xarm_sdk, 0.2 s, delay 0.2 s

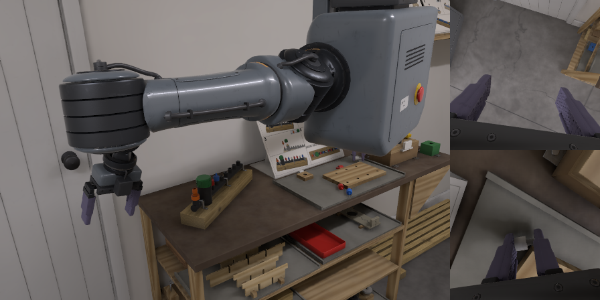R 270 -739 36, 0 0 -100, -93 -37 0, 27. L 406 433 269, 31 16 -94, -15 -97 -21, 94. Base. Camera -290 824 692, 61 -71 -36, -77 -64 -5
right.set_servo_cartesian([270.4, -738.7, 36.2, 179.9, -0.1, -68.3])
right.set_gripper_position(243)
left.set_servo_cartesian([406.4, 432.9, 269.2, -167.5, -15.9, -12.0])
left.set_gripper_position(850)
base.move(0.0, 0.0, 0.0)

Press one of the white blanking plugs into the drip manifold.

right.set_servo_cartesian([301.4, -756.2, 55.8, 179.8, -0.2, -48.9])
right.set_gripper_position(154)
left.set_servo_cartesian([406.5, 432.9, 269.5, -167.5, -15.9, -12.0])
base.move(0.2, 0.1, 0.0)
